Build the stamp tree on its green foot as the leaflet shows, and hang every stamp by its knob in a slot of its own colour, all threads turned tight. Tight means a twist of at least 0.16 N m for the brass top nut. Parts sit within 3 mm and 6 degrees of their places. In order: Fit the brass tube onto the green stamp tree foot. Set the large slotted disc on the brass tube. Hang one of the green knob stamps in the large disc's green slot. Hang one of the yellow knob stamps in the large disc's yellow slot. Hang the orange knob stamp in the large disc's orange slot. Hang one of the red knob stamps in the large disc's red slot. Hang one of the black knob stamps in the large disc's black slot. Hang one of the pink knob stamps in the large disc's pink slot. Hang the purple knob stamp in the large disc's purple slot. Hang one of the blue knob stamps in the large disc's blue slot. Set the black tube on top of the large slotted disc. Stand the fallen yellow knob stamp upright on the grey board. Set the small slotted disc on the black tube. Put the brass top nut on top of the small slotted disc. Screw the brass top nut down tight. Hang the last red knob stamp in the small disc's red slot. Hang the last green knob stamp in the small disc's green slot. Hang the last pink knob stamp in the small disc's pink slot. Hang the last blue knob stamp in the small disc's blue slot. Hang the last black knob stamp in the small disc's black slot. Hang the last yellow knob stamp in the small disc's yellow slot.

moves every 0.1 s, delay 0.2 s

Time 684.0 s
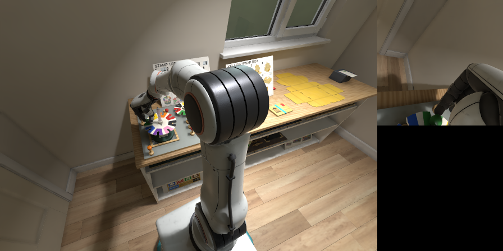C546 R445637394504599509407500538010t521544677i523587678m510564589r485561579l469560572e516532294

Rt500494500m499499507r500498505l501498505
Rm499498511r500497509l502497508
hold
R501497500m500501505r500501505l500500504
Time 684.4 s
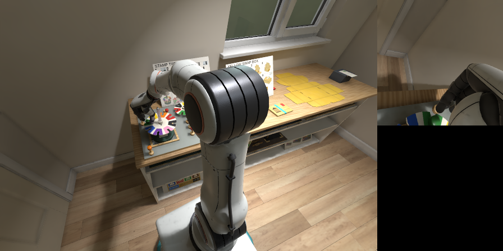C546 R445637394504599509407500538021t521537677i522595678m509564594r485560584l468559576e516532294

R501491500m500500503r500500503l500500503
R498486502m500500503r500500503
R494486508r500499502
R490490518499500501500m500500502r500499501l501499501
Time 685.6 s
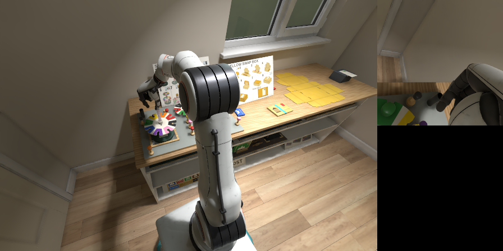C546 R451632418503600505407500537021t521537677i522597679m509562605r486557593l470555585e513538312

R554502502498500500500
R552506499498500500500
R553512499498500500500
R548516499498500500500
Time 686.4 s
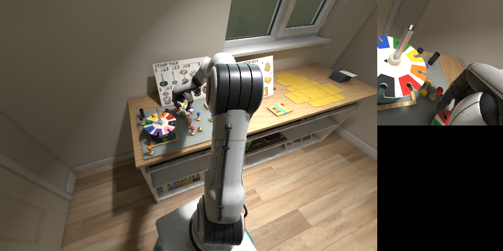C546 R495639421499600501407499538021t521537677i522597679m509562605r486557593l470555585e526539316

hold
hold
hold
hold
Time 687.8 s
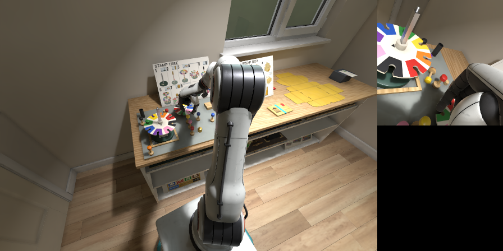C546 R501643421500600500407500538021t521537677i522597679m509562605r486557593l470555585e528540318

R498514494t500504500i500495500
R499509497t499504500i500493500
R500504498t500504500i500493500
Rt500504500i500494500
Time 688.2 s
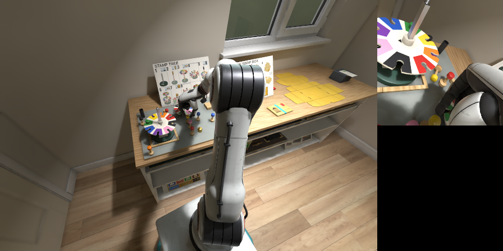C546 R500650419500600500407500538012t521542677i522590678m509562605r486557593l470555585e527540318

Rt501500500i500497499
Rt500506498i501492497m500500499r500500499l500501499
R500498500t501513496i502486495m500500495r500500496l501500496
R499494500t502519494i503483494l501501496
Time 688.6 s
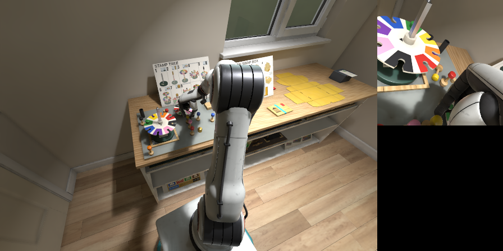C546 R500650418500600500407500538008t521544677i522585679m509562605r486557593l470555585e527540318

R496488500t502518495m500500495r500500496l501501496
R487481502500498500500m500500496r500500496l501501496
R476476505500497500500m500500496r500501496
R466474509500496500500m500500496r500501496l501501497
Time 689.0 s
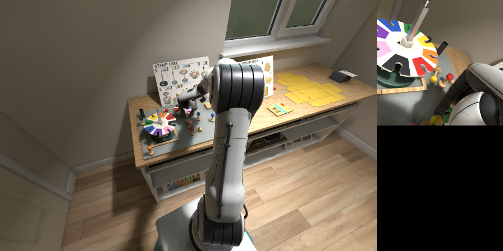C546 R499647419500600500407500538006t521545676i523583678m509562600r486557589l470556580e527540317

R461474510500495500500m500500496r500501496l500501497
R458476510500495500500m500500496r500501496l500501497
R457479511500495501500m500500496r500501496l500501497
R454485511500495501500m500500496l500501497
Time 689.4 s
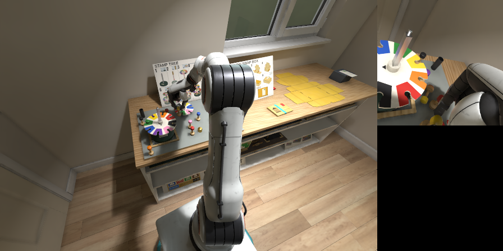C546 R484636423501600499405501531006t521545676i523583678m509562595r486558584l470558576e523541319

R454492509501495501500m500501496r499502498l500501498
R453496502501495501500
R452498495501495501500
R456499487501495501500r500502499
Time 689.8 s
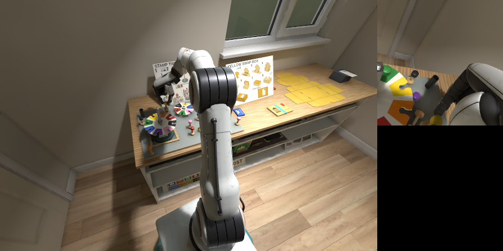C546 R464631427501600499403501524007t521545676i523583678m509563590r486559580l469559573e516545325

R464500480501495501500
R476500473501495501500
R489503471500496501500
R497505478500498501500
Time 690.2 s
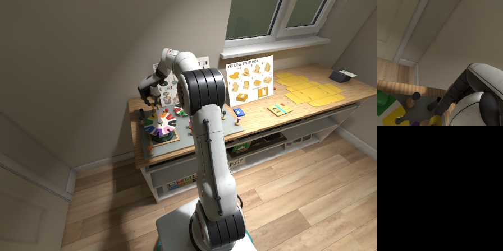C546 R446631421501600500401501516007t521545676i523583678m509564589r486561579l469559572e510546325

R500507486
R501504494
R501501498499499500500
hold
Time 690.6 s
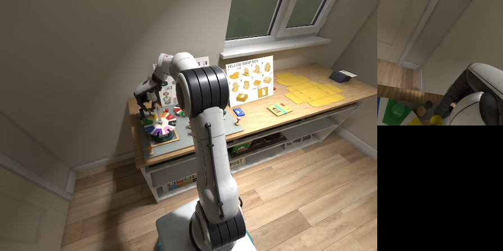C546 R444634413500600500401500513007t521545676i523583678m509564589r486561579l469559572e510542319

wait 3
R501499500
R502500500
hold
R501499500
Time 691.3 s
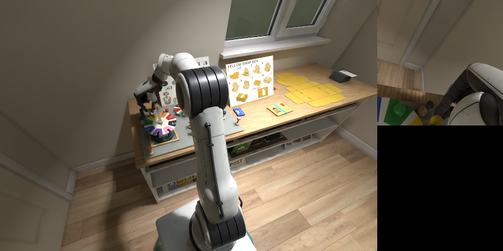C546 R444634413500600499401500513007t521545676i523583678m509564589r486561579l469559572e510542319

hold
hold
R504501495
R508503490
R511503487
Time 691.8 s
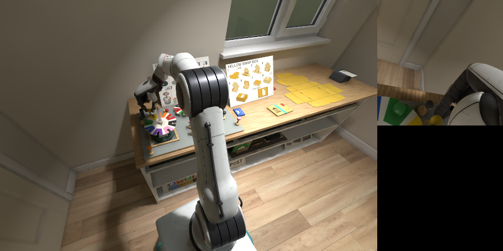C546 R444634413500600499401500513007t521545676i523583678m509564589r486561579l469559572e510543320

R512503487
R511503488
R508503491500500500500t502513496i502488496
R504502495t501504499i501496499
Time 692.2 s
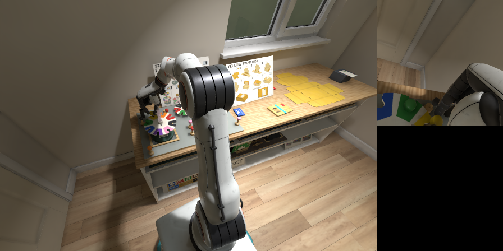C546 R448636408500600500401500513007t521545676i523583678m509564589r486561579l469559572e512540316

Rt500499500i500501500
Rt500499500
Rt500498500i500502500
R501499499t500498500i500502500
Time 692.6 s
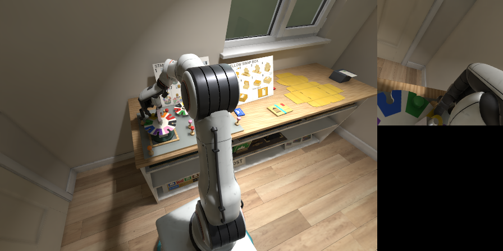C546 R450637406500600500401500513008t522544676i523585678m509564589r486561579l469559572e513539314

Rt500494500i499507500m500499502r500499502l500499502
Rt500493500i499510500m500500503r500500505
Rt500495500m500499510r500498505l501497507
Rm500499506r500495506l501498505
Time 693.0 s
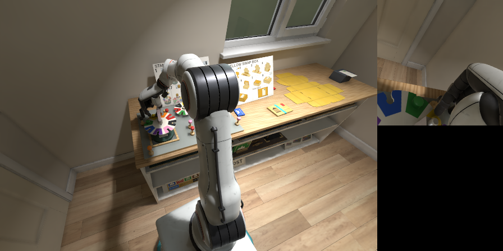C546 R450637406500600499401500513013t521541676i523588678m509563589r486561580l469559573e513539314

R500498499i499501500m499499510r500497508
R500493499m499500508l501498504
R499487499r500501505l501498504
R492486499r500500503
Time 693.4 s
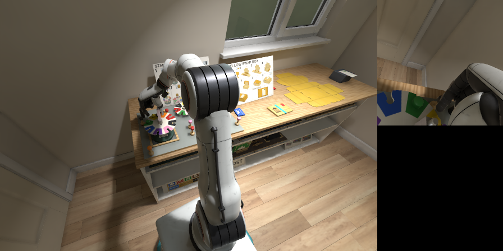C546 R450637406500600499401500513021t521536676i522596678m509562598r486556588l469556579e513539314

R483489497l501501502
R472494491
R467497482m500500501l500501502
R474499467
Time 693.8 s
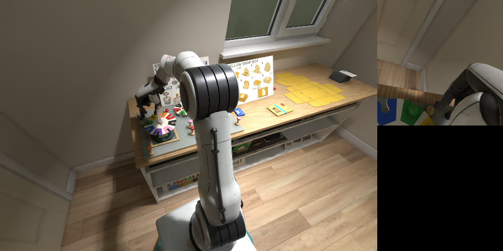C546 R446632406500600499401500513022t521536676i521597678m509562605r486557593l470554583e512539313

R487499455
R502498449
R514499448
R525502452
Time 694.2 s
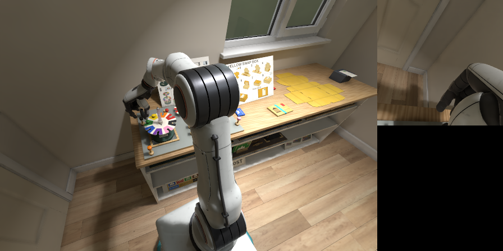C546 R436632393501600500401501513022t521536676i521597678m509561605r486557594l470555585e511535305

R531506458
R531516465
R525524473
R517523483
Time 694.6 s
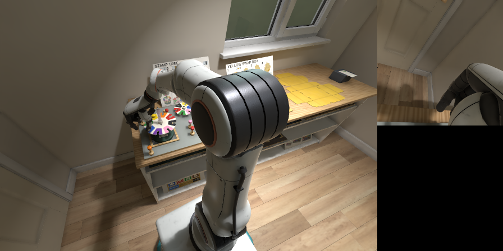C546 R443632375500600501401500513021t521536676i521597678m509561605r486557594l470555585e520530286

R510516491i501500500
R504507498
R501502499
Ri499500499
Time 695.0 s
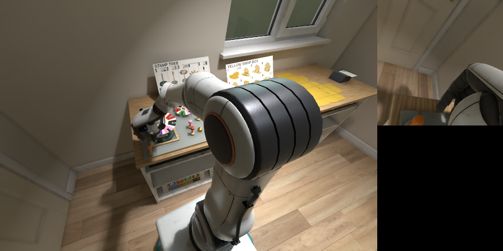C546 R452642364500600500401500513022t521536676i522597678m509561605r486557594l470555585e522529281

hold
Ri499500500
R500503497
R500507493t500502500
R499512489t500504500i500495500
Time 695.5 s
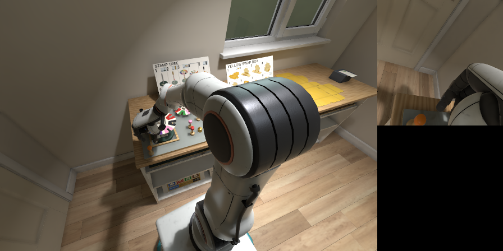C546 R453642364500600500401500513022t521536676i522597678m509562605r486557594l470555585e522529281

R499515487t500504500
R500514490t500504500i500495500
R501510495t500503500i500495500
R500505499t500503500i500495500
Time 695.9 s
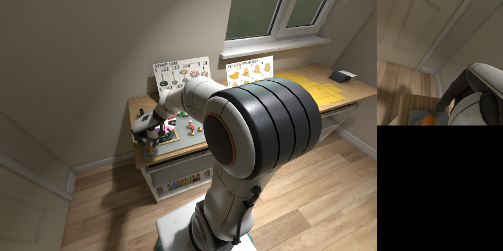C546 R452646360500600499401501512018t521539676i522595678m509562605r486557594l470555585e522529281

Rt500503500i500494500
Rt500504500i500494500
Ri500494500
Rt499500500i500497500
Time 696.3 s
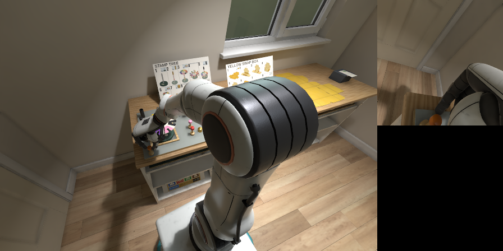C546 R452650359500600500401500513011t522543676i522588678m509562605r486557594l470555585e522529281

R500494500t500505499i501493498m500500499r500500499l501500499
R497487503500501500500t501512496i502488495m500500495r500500496l501500496
R488479511500503500500t502518495i503483494
R479475519500504500500i502485495m500500495r500500496l501501496
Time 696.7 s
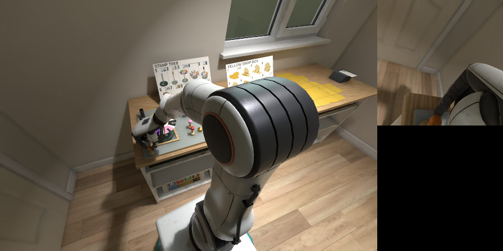C546 R452649359500600499401500513008t521544677i522585679m509562605r486557594l470555585e522529281

R472473525500506500500t502518495m500500496r500500496l501501496
R469473528500507500500i503484495m500500496r500500496
R470474533501507500500t502517495m500500496r500501496l500501497
R473476537501508501500m500500496r500501496l500501497
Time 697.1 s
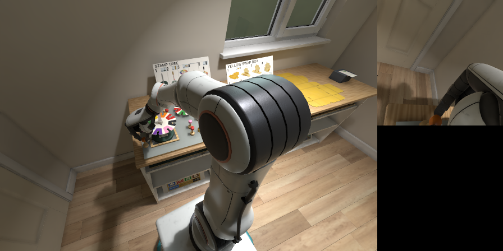C546 R443639366501600499402501519006t521545676i522583678m509562599r486557588l470556579e520529284

R479481543501508501500i502484494m500500496r499501496l500501497
R485487548501508501500m500500496r499501496l500501497
R494494550501508501500m500500496l500501497
R502497552501508501500
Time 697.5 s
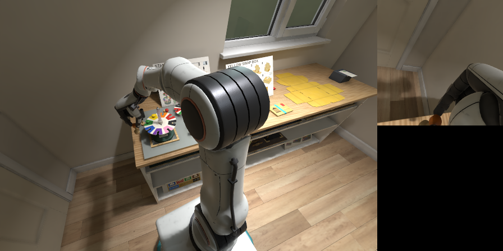C546 R431629383501600499405502530006t521546676i523584678m509562594r486557583l470557575e514532294

R512499551501508501500m500501497r500502499l500501499
R520499548502507501500
R529499544502507501500
R535499541501508501500r499502499
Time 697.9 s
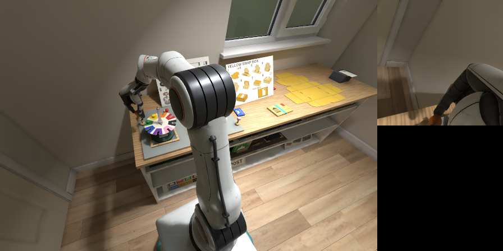C546 R431628405501600498409502541006t521546676i523584678m509563590r486558580l469559573e508537308

R537500534501508500500
R535500525501506500500
R532501512501505500500
R528502500501505500500
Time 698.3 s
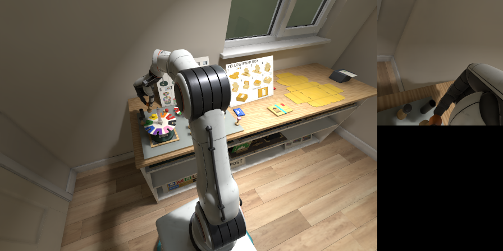C546 R444628422500600498414501551007t521546676i523584678m509563589r485561580l469559572e510540316

R527508490501505499500
R527513486501505499500
R522513488
R514508492500502499500
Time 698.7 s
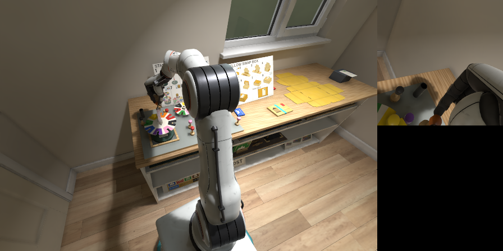C546 R456630424500600499418500557007t521546676i523584678m509563589r485561580l469559572e514539314

R507504496
hold
R501499499500500500500t503517495i502484495m500501500
hold
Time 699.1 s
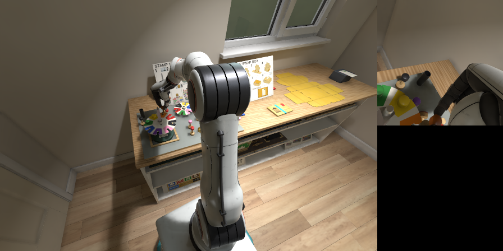C546 R463634421500600500420500561007t521546676i523584678m509563589r485561580l469559572e516537310

hold
R500500493
R500502487
R499503483
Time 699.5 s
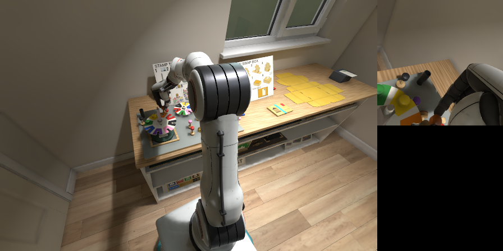C546 R463634421500600499420500561007t522546676i523584678m509564589r485561580l469559572e516537310

R499504482
R500503485
R501503489t502512497i502487496
R501502494t501504499i501496499
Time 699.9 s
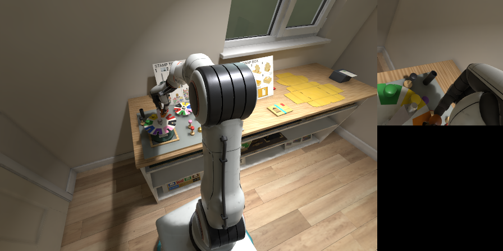C546 R463636414500600500420500561007t522546676i523584678m509564589r485561580l469559572e517535305

R500501498t500499500i500501500
Rt500499500i500501500
Rt500498500i500502500
Rt500498500i499502500
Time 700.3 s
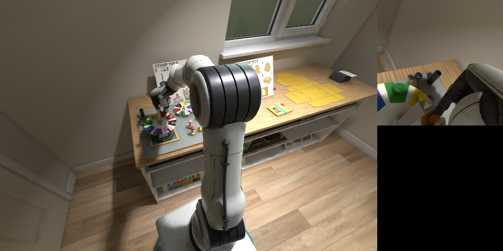C546 R463637412500600500420500561008t522545676i523585679m509564589r485561580l469559572e517534303

Rt500494500i499507500m500499502r500499502l500499502
Rt500492500i499510499m500501505r501496504l500500504
Rt499495500m500499507r500497509l501497507
Rm500498511r500499506l501498504
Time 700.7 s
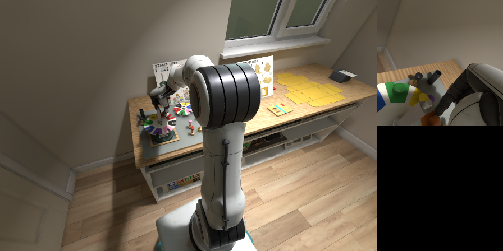C546 R463637412500600500420500560013t522542676i522588679m509564590r485560580l469559573e517534303

R501498499r500500504l502496505
R501493499m499501505r500500503l501499505
R501487500m499500503l501499505
R502484503500501500500m500500503r500500503l500500502
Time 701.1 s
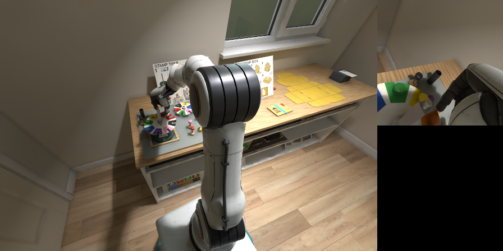C546 R463637412500600499420500560022t521536676i522597678m509562601r486557588l469556579e517534303

R503486509500502500500r500500503l500500502
R505498520500505500500m500500502r500500503
R508511529500508500500
R509520533500509500500
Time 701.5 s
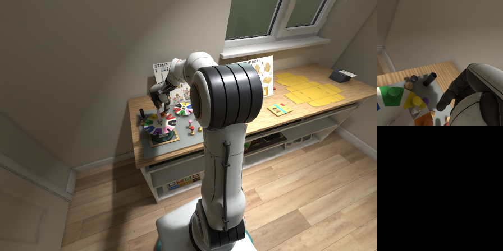C546 R463632414500600500421500562022t521536676i522597678m509562604r486557592l470555584e518534303

R509523533501508500500
R507519524501506500500
R505512515501504500500
R503505506
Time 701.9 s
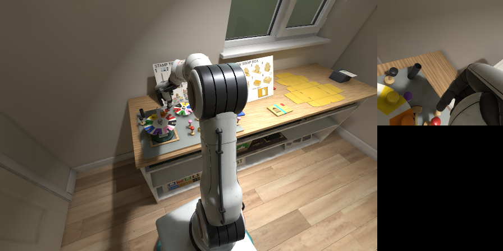C546 R467639427500600499429501571022t521537676i522597678m509562605r486557593l469555585e516538313

hold
R500499499501501500500
hold
hold
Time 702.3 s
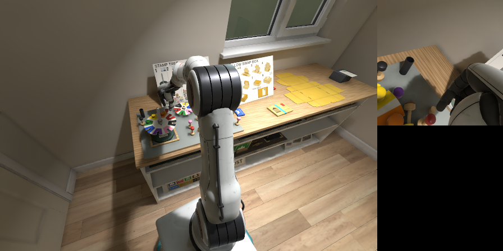C546 R468643431500600499432501573022t521537676i522597678m509562605r486557594l469555585e515540317

R499503501
R498507503t500502500
R496513504t500504500i499497500
R496516504
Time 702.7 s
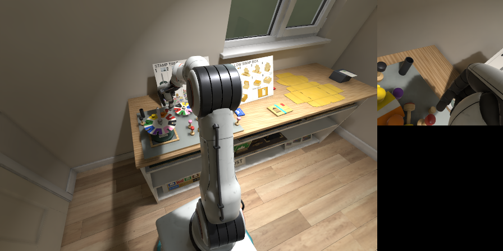C546 R468643432500600500432501574022t521537676i522597678m509562605r486557594l469555585e515540317

R497514502t500504500
R499509501t500503500i500496500
R500503500t500503500i500496500
Rt500503500i500496500
